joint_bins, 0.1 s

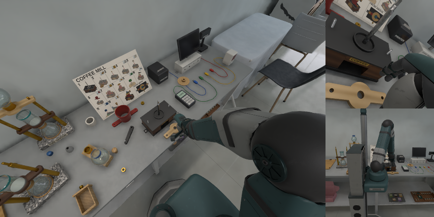R joints -63 24 133 -14 0, 253 414 107, 0 0 -100, 45 89 0, 96, tips 15 -12 123, 21 105 124, 4 105 126. Torso joints 629. Base. Head 50 57. Camera -15 227 788, 35 42 -84, 77 -64 0

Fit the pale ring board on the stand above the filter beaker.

129 132 128 124 127 254 128 128 128 128 128 128 128 128 128 128 128 128 128 128 128
